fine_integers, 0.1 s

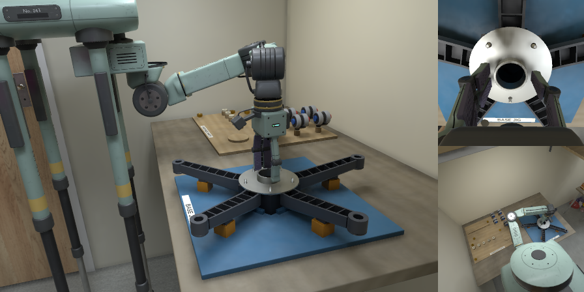R 461 -413 92, 0 -1 -100, 0 -100 1, 66. Base. Camera 181 -1066 419, 23 91 -35, 96 -26 -6
46150,-41348,9202,31360,-14,18,6590,0,0,0

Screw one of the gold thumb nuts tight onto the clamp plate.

46255,-40961,10684,31360,54,22,6587,1,1,1
